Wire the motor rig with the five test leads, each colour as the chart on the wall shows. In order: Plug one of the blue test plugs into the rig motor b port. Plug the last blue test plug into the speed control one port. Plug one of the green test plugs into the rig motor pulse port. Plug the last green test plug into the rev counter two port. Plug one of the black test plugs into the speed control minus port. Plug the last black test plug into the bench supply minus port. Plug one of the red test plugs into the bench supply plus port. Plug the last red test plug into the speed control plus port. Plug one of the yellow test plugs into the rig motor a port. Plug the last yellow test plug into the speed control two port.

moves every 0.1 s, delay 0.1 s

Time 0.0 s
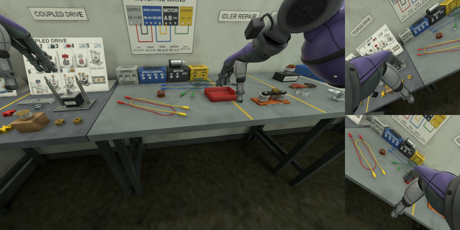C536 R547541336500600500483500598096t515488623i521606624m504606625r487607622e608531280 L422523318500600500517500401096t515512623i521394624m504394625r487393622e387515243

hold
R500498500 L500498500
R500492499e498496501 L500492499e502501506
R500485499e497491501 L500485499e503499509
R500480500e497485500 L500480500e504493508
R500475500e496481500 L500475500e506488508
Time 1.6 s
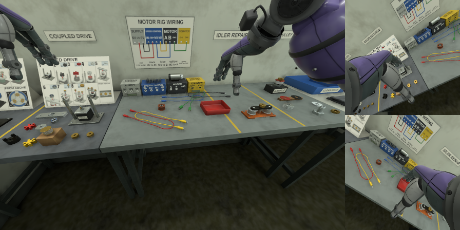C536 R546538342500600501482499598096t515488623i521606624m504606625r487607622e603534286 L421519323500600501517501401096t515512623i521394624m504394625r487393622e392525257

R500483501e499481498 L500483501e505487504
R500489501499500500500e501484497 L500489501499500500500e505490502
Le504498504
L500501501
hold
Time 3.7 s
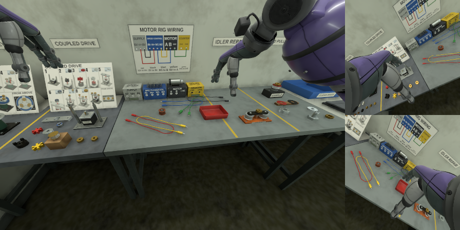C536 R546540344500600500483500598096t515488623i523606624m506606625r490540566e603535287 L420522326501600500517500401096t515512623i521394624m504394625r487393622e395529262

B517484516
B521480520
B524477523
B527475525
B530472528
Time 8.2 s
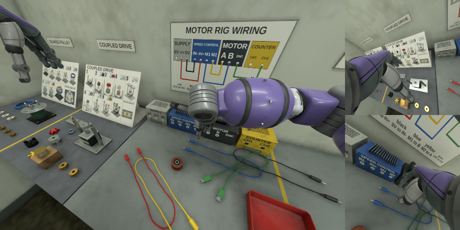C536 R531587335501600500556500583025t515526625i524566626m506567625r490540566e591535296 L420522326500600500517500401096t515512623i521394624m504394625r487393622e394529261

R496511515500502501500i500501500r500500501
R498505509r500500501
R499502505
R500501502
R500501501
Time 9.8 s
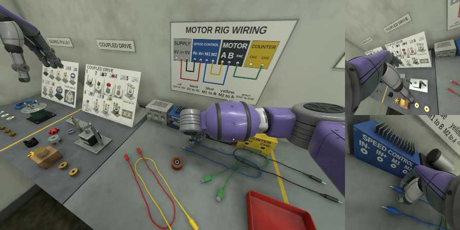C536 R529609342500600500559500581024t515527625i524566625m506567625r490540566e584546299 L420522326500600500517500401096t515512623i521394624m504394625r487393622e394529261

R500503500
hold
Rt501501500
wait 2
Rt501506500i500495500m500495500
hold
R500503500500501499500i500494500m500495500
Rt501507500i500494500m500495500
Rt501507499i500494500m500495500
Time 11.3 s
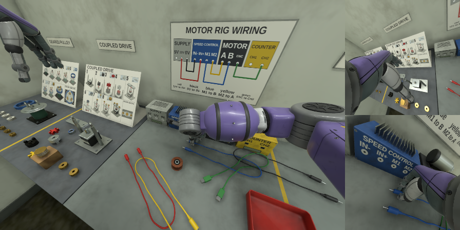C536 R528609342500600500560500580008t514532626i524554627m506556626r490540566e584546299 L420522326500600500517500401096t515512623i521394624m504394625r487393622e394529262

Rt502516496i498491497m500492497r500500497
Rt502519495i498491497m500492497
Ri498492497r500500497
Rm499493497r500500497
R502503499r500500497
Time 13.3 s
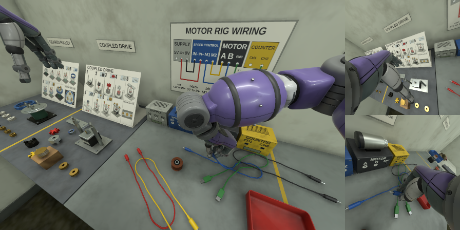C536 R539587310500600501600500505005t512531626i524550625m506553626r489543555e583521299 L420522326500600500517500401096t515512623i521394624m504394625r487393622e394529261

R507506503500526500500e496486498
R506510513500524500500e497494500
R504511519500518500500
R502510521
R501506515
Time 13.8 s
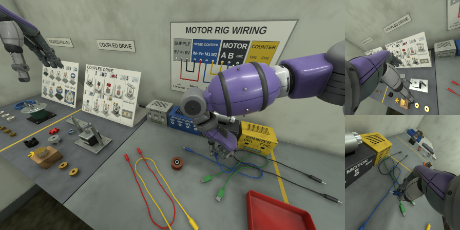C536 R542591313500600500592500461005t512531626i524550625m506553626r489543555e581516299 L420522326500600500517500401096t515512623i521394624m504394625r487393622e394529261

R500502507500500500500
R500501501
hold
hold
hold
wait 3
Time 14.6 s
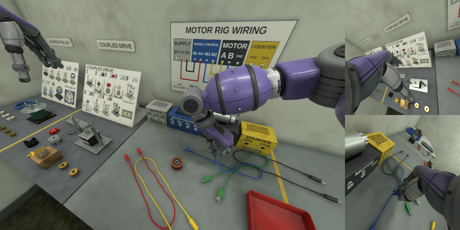C536 R542593317500600500591500459005t512531626i524550625m506553626r489543555e580518300 L420522326500600500517500401096t515512623i521394624m504394625r487393622e394529261

hold
R499502509
R498506519
R498515523
R498523523
R499525518
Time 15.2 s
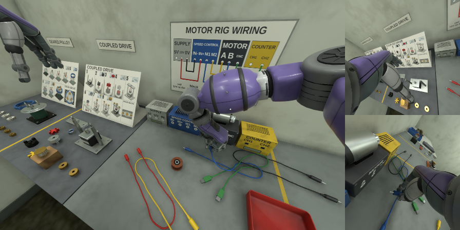C536 R542597325500600500591500459005t512531626i524550625m506553626r489543555e577520301 L420522326500600500517500401096t515512623i521394624m504394625r487393622e394529261

R499524512
R499521506
R500518502
R500509501
R500503500
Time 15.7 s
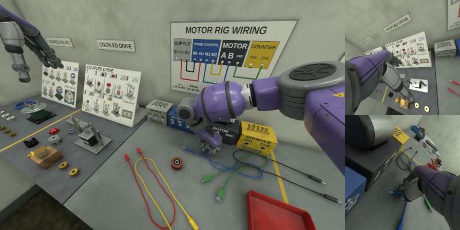C536 R542608329500600500591499459005t511531626i524549625m506553626r489543555e572527304 L420522326500600500517500401096t515512623i521394624m504394625r487393622e394529261

hold
Rt505512497i499499499m500495497r500500501
Rt505508498r501499502
Rr501499503
Ri501502501m500495498
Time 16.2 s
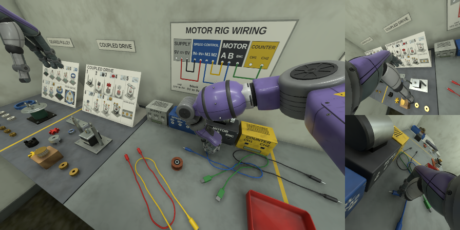C536 R541607330500600500591500459000t511541624i522543623m506552626r490542557e572527304 L420522326500600500517500401096t515512623i521394624m504394625r487393622e394529261

Rt505502500i502507503m500500499r500499503
Rt504493501i502514503m500508500r500499505
Rt504487501i502520502m500514500r500498507
Rt504486501i502521502r500499505
Rt502490500i502522500m500507500r500500503
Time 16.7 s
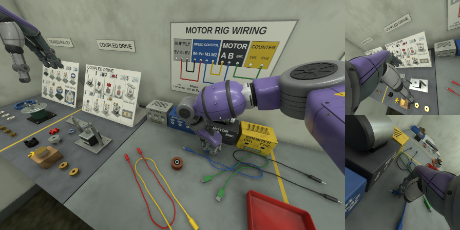C536 R541607330500600501591500459011t514532625i523554626m506562626r490540564e572527304 L420522326500600500517500401096t515512623i521394624m504394625r487393622e394529261

Rt500497500i500511499
Ri500503500
Ri500498500
Rt500501500i500497500
hold
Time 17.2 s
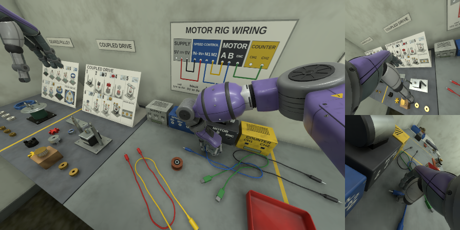C536 R541609329500600500591500459025t515527625i524568625m506566625r490540566e572528304 L420522326500600500517500401096t515512623i521394624m504394625r487393622e394529261

R500497500
R500493500
R500485499
R500479499
R499476498e502484498
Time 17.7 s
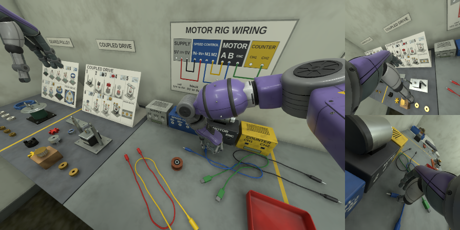C536 R541604329500600500591500459024t515527625i524566625m506566625r490540566e573526304 L420522326500600500517500401096t515512623i521394624m504394625r487393622e394529261

R499476498
R499477498
R499481499
R500488499
R500494500
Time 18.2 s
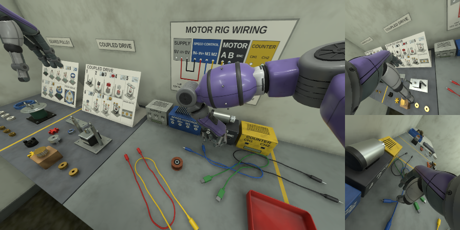C536 R541592328500600500591500459024t515527625i524566625m506566625r490540566e574519302 L420521326500600500517500401096t515512623i521394624m504394625r487393622e394528261

hold
R500499500
hold
hold
hold
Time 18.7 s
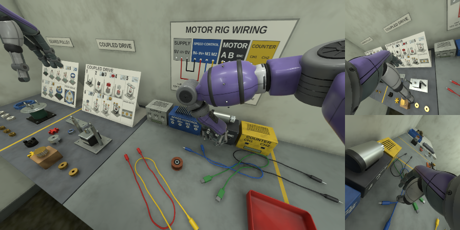C536 R541591328500600500591500459024t515527625i524566625m506566625r490540566e575518302 L420522326500600500517500401096t515512623i521394624m504394625r487393622e394528261

hold
hold
hold
R498497501500493500500
R495494502500486500500
R494493502500483500500
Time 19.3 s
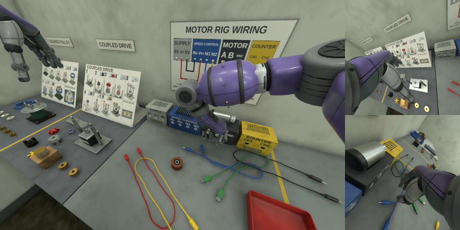C536 R540590328500600500594500466024t515527625i524566625m506566625r490540566e575517302 L420522326500600500517500401096t515512623i521394624m504394625r487393622e394528261

R494494502500483500500
R495497502500483500500
R495500501500483500500
R496505501500487500500
R497508501500491500500
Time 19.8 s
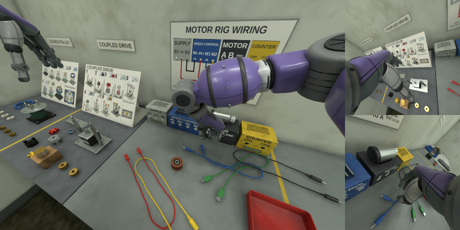C536 R537588329500600500600500497024t515527625i524566625m506566625r490540566e574515301 L420522326500600500517500401096t515512623i521394624m504394625r487393622e394528261

R498508500500495500500
R499504500500498500500
R500502500500499500500
hold
hold
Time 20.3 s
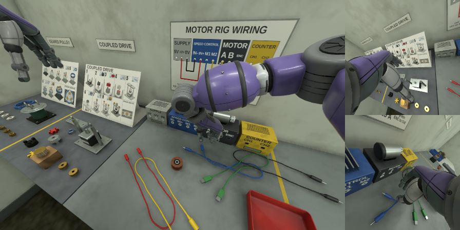C536 R537591329500600500600500504024t515527625i524566625m506566625r490540566e574516302 L420522326500600500517500401096t515512623i521394624m504394625r487393622e394528261

hold
R500513502e497504502
R500526504500499500500e495510504
R500532504
R500532502
R500525501
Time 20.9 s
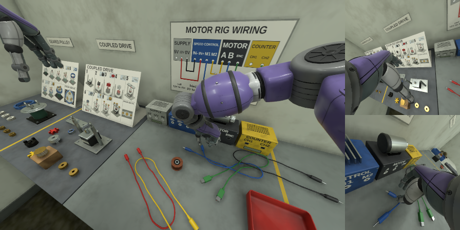C536 R537600331500600500600500505024t515527625i524566625m506566625r490540566e572520303 L420522326500600500517500401096t515512623i521394624m504394625r487393622e394528261

R500518500
R500510500
R500505500
R500502500
hold
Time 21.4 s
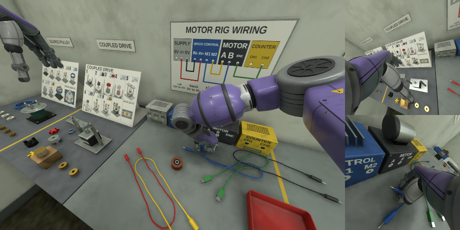C536 R537609331500600500600500505023t515528624i524566625m506566625r490540566e570525304 L420522326500600500517500401096t515512623i521394624m504394625r487393622e394528261

R501502500
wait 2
Rt500505500i500496500m500495500
hold
Ri500496500m500495500
Rt501507500i500496500m500495500
Ri500496500m500495500
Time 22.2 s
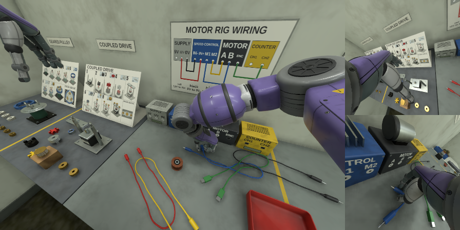C536 R537609331500600500600500505018t514529625i524563625m506561625r490540566e571525304 L420522326500600500517500401096t515512623i521394624m504394625r487393622e394528261

R501503500t501508499i500495500m500494500
Rt500509499i500495500m500494500
Rt500509499i500495500m500494500
Rt501506498i499499499m500498498
Rt501510496i499498498m500497497r500500499
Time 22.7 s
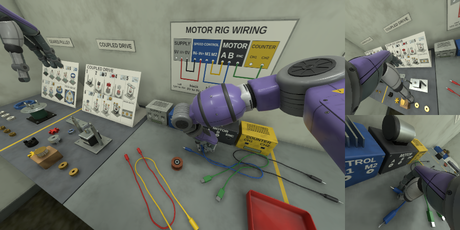C536 R537608331500600500600500505008t515532626i525557626m507554626r490540566e571525304 L420522326500600500517500401096t515512623i521394624m504394625r487393622e394528261

Rt502515495i498496498m499496497r500500497
hold
Rm499495498r500500497
Rr500500497
R502501500
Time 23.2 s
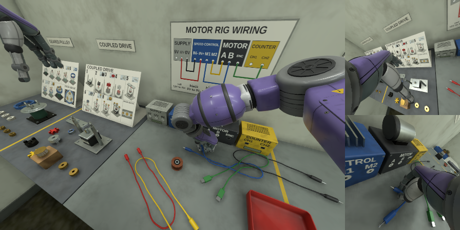C536 R536609331500600500600500505007t515534625i523558625m506555625r490540563e571525304 L420522326500600500517500401096t515512623i521394624m504394625r487393622e394528261

R502498499i499495498r500500497
R501491499
R500480499r500501497
R501469494500504500500
R503459488500510500500
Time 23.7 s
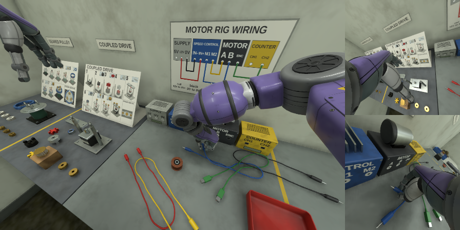C536 R537604331500600500600500505007t515535625i523558625m506555625r490541559e572523304 L420522326500600500517500401096t515512623i521394624m504394625r487393622e394528261

R504458482500515500500t501513496r500501498e509477492
R506469477500518500500
R507484476499519500500
R508497478499519500500
R508507485499516500500
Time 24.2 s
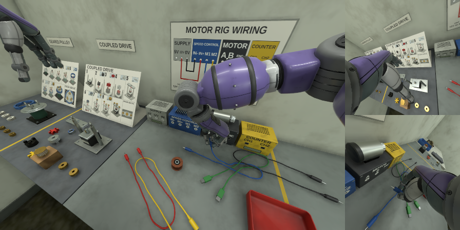C536 R539587321500600501597500477006t515535625i523558625m506555626r490542556e578514300 L420522326500600500517500401096t515512623i521394624m504394625r487393622e394528261

R507515493499512500500
R505515499500507499500
R502507500500503500500
R500502500
hold
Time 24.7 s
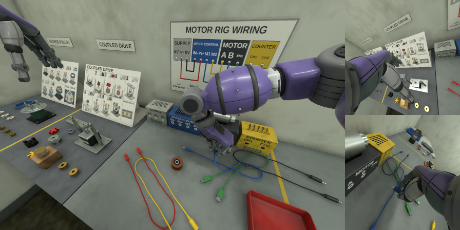C536 R542592317500600500591500459006t515535625i523558625m506555626r490542556e580518300 L420522326500600500517500401096t515512623i521394624m504394625r487393622e394528261

hold
hold
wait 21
R504505509
R508511518
R511515523
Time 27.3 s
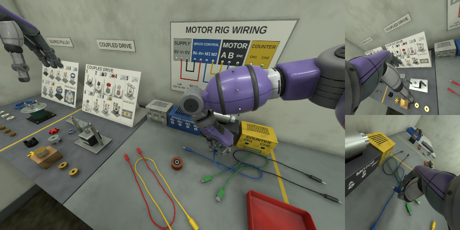C536 R543593318500600500591500459006t515535625i523558625m506555626r490542556e580518300 L420522326500600500517500401096t515512623i521394624m504394625r487393622e394528261

R511515524
R510512523
R509507519e495503503
R507503516e496499502
R506501515
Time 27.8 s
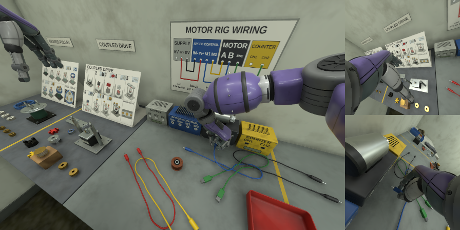C536 R549600330500600499591500459006t515535625i523558625m506555626r490542556e579523301 L420522326500600500517500401096t515512623i521394624m504394625r487393622e394528261

R505500512
R504500508
R503500506
R502500505
R502500504
